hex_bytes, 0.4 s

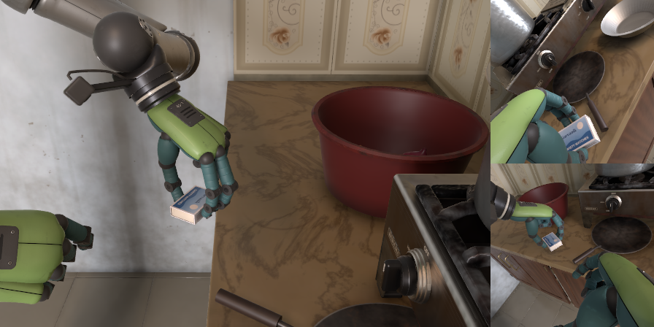R -209 322 392, -22 69 69, 98 13 17, 51, tips 15 2 125, 15 92 125, 6 44 74, -10 40 66, -22 39 60. L -64 371 543, 2 100 -1, -87 2 49, 35, tips 15 -20 124, 24 -69 126, 6 -70 125, -10 -42 56, -22 -42 51. Camera 547, 0 50 87, 100 0 0

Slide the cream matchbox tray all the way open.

7A27CE8358B9A0C755782800800800800800800800800800800800800800800800A009C67217F7809BB4CAA800800800800800800800800800800800800800800800
